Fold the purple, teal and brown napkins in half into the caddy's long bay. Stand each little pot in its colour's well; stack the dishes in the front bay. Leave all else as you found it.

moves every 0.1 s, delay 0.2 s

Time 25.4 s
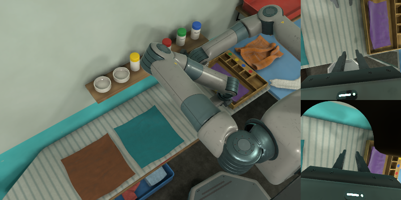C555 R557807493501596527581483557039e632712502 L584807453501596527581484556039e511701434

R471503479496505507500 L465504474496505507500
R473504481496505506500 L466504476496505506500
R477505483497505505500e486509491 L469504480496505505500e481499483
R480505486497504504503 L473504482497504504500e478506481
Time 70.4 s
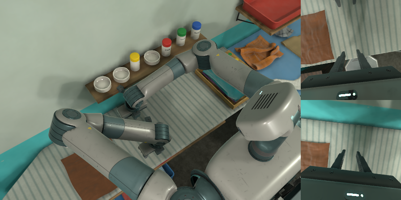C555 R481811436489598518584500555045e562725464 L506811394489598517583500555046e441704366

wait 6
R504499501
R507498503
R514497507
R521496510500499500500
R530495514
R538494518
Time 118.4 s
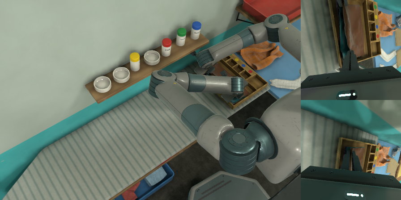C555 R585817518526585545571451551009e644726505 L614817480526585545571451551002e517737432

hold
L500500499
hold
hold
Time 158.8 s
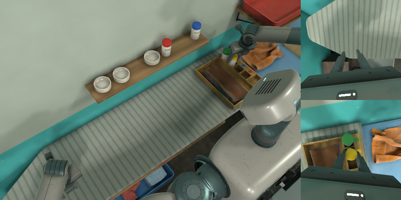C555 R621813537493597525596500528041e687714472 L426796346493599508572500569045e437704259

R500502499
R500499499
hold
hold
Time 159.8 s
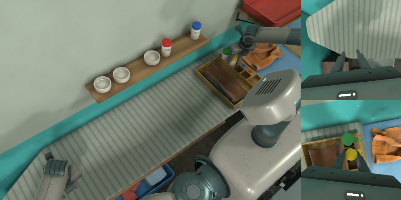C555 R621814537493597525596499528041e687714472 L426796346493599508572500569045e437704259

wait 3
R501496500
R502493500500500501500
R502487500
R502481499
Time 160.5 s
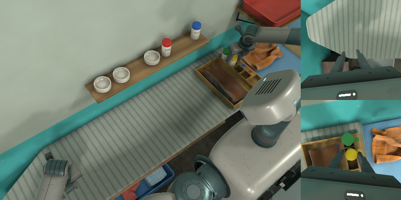C555 R621814537493597525596499528057e687714473 L426796346493599508572500569045e437704259

R501474499
R500467498
R499462497
R497457494500500500503
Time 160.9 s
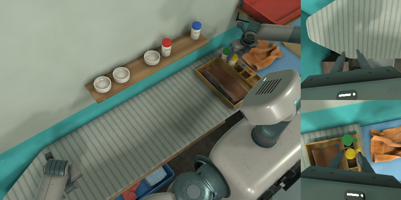C555 R621808537492597525596500528057e689713471 L426796346493599508572500569045e437704259

R491454489500499500500
R483453483500497500500
R475453477500495500500
R469455473499494500503
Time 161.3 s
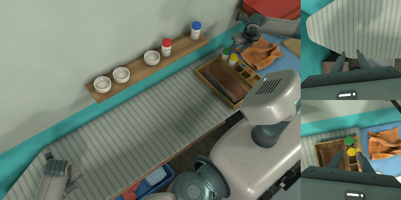C555 R619795535492596525596500529060e692709470 L426796346493599508572500569045e437704259

R465455470499493500500
R464455470499492500500
R466454472500492500500e486490511
R467453475500493500500e485488512
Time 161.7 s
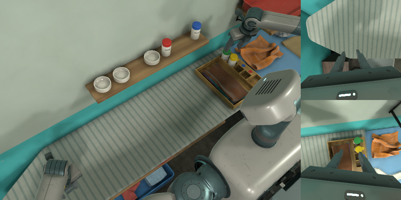C555 R609780527491597524594500535063e691707470 L426796346493599508572500569045e437704259

R468452478500493500500
R468451481500492500500
R466451483500492500500
R466452485499492500500
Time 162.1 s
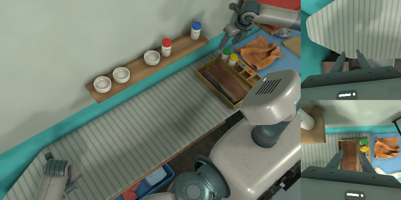C555 R598765519489596524591500542063e687704473 L426796346493599508572500569045e437704259

R465453487500492500500
R465455489500492500500
R461456493500493500500
R456457499500493500500e457480519
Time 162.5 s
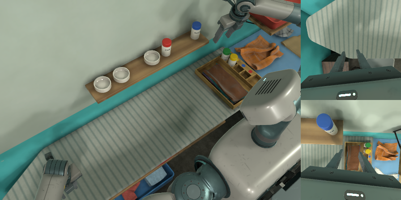C555 R587750515487597522586500550063e679700479 L425796346493599508572500569045e437704259

R452460506500494500500
R452466511500495500500
R458479515
R466493516500498501500
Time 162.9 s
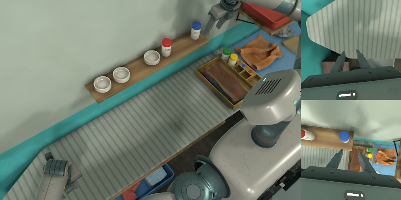C555 R573737515485597521582500557063e666694485 L425796346493599508572500569045e437704259

R476510515
R483522514
R488529511
R491529509
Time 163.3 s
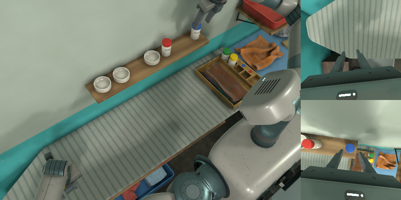C555 R562735520485597520581501559063e654692489 L425796346493599508572500569045e437704259

R494524506
R497517504
hold
hold
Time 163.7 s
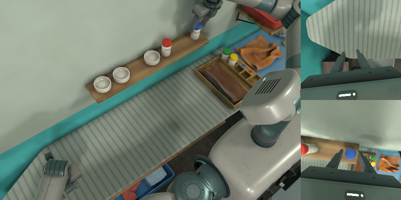C555 R559744523484597520581501559063e651696490 L425796346493599508572500569045e437704259

hold
hold
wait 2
R501500499500500500496
hold
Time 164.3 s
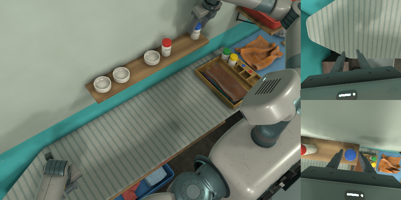C555 R559746523484597521581501559063e651697490 L425796346493599508572500569045e437704259

R501500499500500500496
R501499500
R501499500500500500496
hold
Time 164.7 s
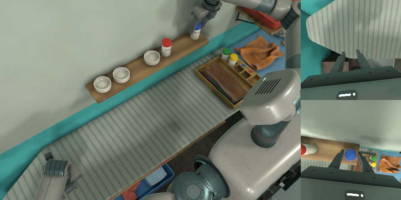C555 R559746523484597521581501559055e651697490 L425796346493599508572500569045e437704259

R501499499500500500496
hold
R501499499500500500496
hold
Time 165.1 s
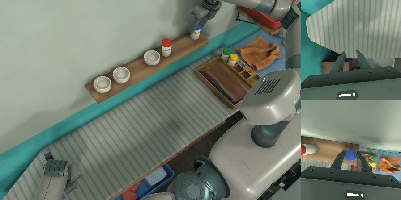C555 R559746524484597521581501559047e651697490 L425796346493599508572500569045e437704259

R501499500500500500496
hold
R501499500500500500496
hold
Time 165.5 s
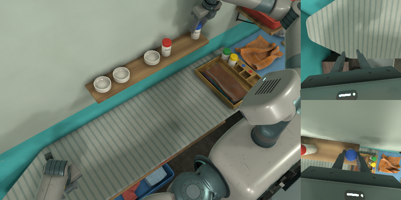C555 R558746524485597520581501559042e650697490 L425796346493599508572500569045e437704259

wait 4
R502497499
R502494498
R503488497501499500500
R504485495
R508487491
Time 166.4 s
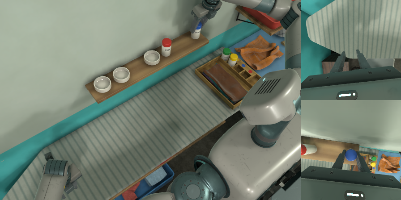C555 R559745523485597521581500559041e650697490 L425796346493599508572500569045e437704259

R514491486e511496497
R524496478500501500500e524496493
R534499472500502500500
R542502468500503500500
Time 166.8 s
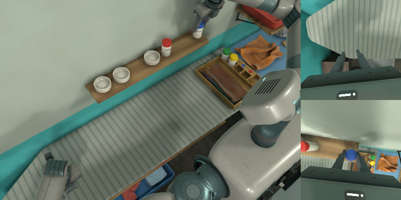C555 R561742521485596521580500559041e652696489 L425796346493599508572500569045e437704259

R545504470499503500500
R542508478499504500500
R538514487499505500500
R533524496499507500500
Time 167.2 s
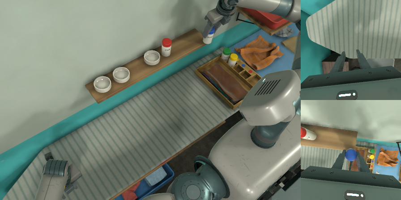C555 R573742511485596522582500557041e664696485 L426796346493599508572500569045e437705259

R532533502500508500500
R532542506500510500500
R533547508500511500500
R534548509500511500500
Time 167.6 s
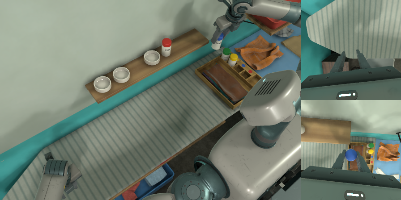C555 R584750510487596523586500551041e675699481 L425796346493599508572500569045e437705259

R534548509500510500500e525511485
R535545509500509500500e523508485
R536542508500507500500
R537539507500506500500
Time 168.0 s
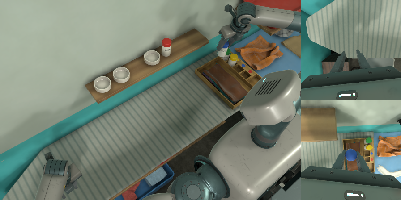C555 R595766513489597524592500540041e683704476 L426796346493599508572500569045e437705259

R539537506500506500500
R540535507501506500500
R539535508500506500500
R538535510
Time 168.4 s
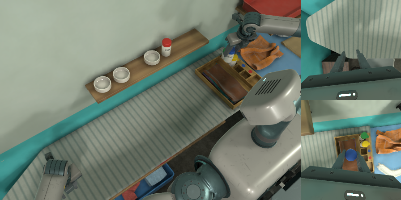C555 R606779515491597524594500533041e691706470 L426796346493599508572500569045e437704259

R536535512500503500500
R532534515
R529533517
R524529517
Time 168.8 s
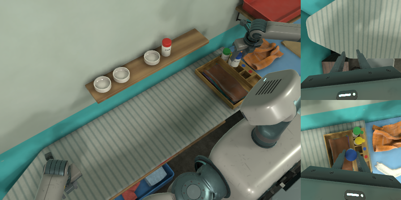C555 R618791519492597525596500529041e697707465 L426796346493599508572500569045e437704259

R520526516
R515521514
R511517511
R508511508
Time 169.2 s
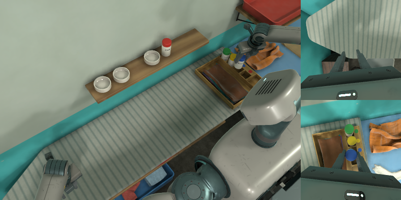C555 R626801524492597525596501529041e699708464 L426796346493599508572500569045e437704259

R506507505
hold
hold
hold
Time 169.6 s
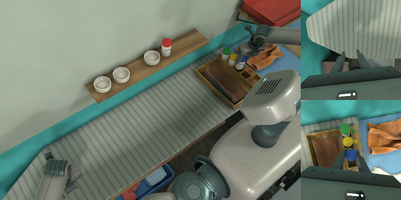C555 R628805527492597525596500528041e698709464 L426796346493599508572500569045e437704259

hold
R500499499
R501501498
R501502497
R501502497
R501502498
R501503499
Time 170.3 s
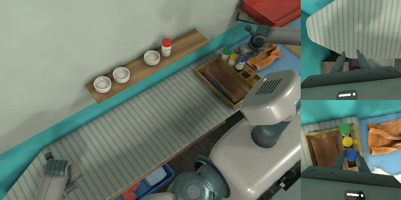C555 R629806527492597525596500528041e698709464 L426796346493599508572500569045e437704259

R501505499
R500506499
R500506499
R500506499
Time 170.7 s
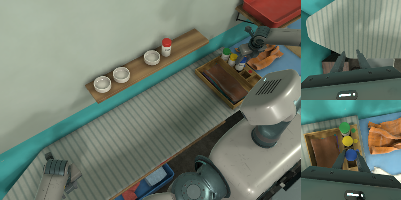C555 R629807527492597525596500528041e698710464 L426796346493599508572500569045e437704259

R501505499
R501506499
R501505499
R501506499
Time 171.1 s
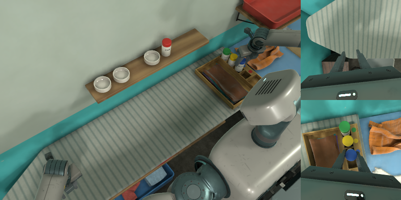C555 R629809527492597525596500529041e698710465 L426796346493599508572500569045e437704259

R501506500
R501506500
R501506500
R501506499
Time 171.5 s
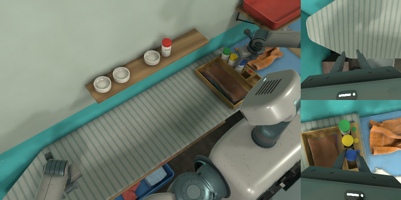C555 R629811527492597525596500528041e697711465 L426796346493599508572500569045e437704259

R501505499
R501504499
hold
hold
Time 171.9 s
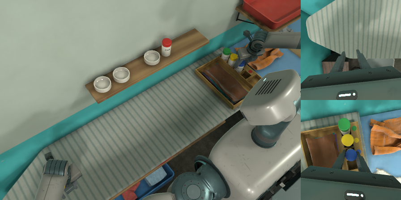C555 R629814527492597525596500528041e697711465 L425796346493599508572500569045e437704259

hold
R501499500
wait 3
R501499500500500500516
hold
R500499499
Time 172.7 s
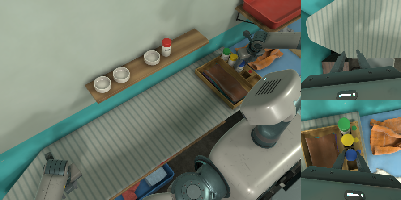C555 R629814527492597525596500528041e696712465 L425796346493599508572500569045e437704259

hold
hold
hold
hold
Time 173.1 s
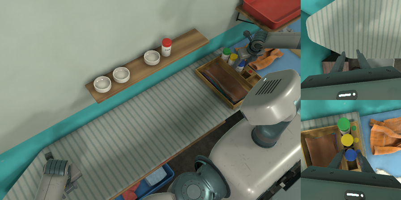C555 R629814527492597525596500528057e696712465 L426796346493599508572500569045e437704259

R500498499
R500496499501501500500
R500490498
R501483498
R501474497
R500468496
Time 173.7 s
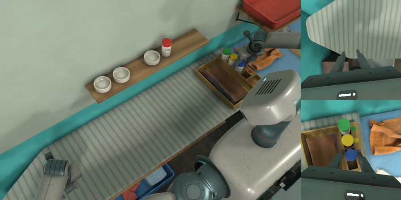C555 R629812527492596525596500528057e697711465 L426796346493599508572500569045e437704259

R498463496
R494461495500499500503
R486459492
R478459488500497499500
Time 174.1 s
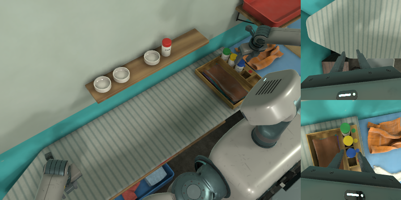C555 R628802526492596526596500528057e699709463 L426796346493599508572500569045e437704259

R468460484500496500500
R460462480499494500503
R455462478500494500500
R452464476500493500500
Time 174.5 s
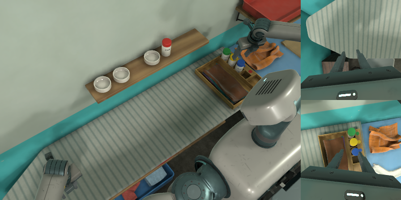C555 R621790522492596526595500531063e699707463 L426796346493599508572500569045e437704259

R453464477500493500500
R454464478499494500500e473497522
R457464478499494500500e470495522
R458464478500495500500e469492522
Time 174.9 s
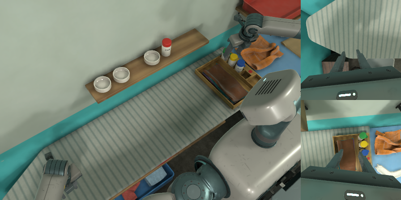C555 R606778515490596525593500538063e693707469 L425796346493599508572500569045e437704259

R459464478500495500500
R459464478500495500500
R459464478500494500500
R458465478500494500500
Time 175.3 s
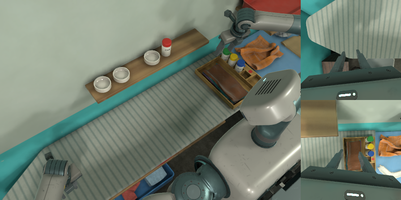C555 R592767509489596524590500543063e684705475 L425796346493599508572500569045e437704259

R457466478500495500500
R457468479500495500500
R456469479500495500500
R456470480500495500500
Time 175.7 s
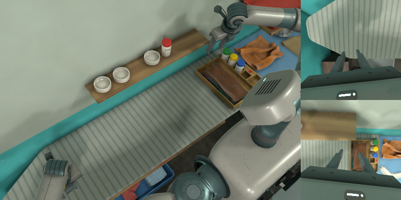C555 R578756502488596523588499548063e672703482 L425796346493599508572500569045e437704259

R454471481500496500500e450485516
R452472482500496500500e447482514
R449473483500496500500
R445473483500496500500
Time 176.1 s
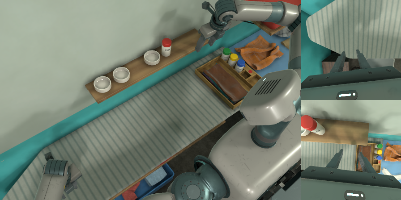C555 R563746496487596523585499553063e657699488 L425796346493599508572500569045e437704259

R443474485500496501500
R442476488500496501500
R446480492
R452485496500497500500
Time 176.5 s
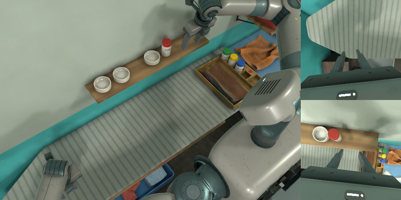C555 R545738491486597522583499556063e639693492 L425796346493599508572500569045e437705259

R460494501
R468505506
R476517509
R481526510500500501500
